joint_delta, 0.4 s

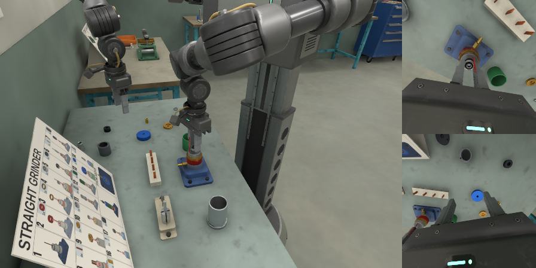R joints 94 45 -116 122 -69 -10 -5, 420 -301 182, 0 0 -100, -18 -98 0, 65. L joints 84 -8 -117 108 -67 -14 14, 340 -9 113, 0 0 -100, -18 -98 0, 21. Torso joints 862. Base. Camera 822 460 607, -61 -56 -55, -68 73 2

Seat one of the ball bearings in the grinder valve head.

L495499497495502496496497
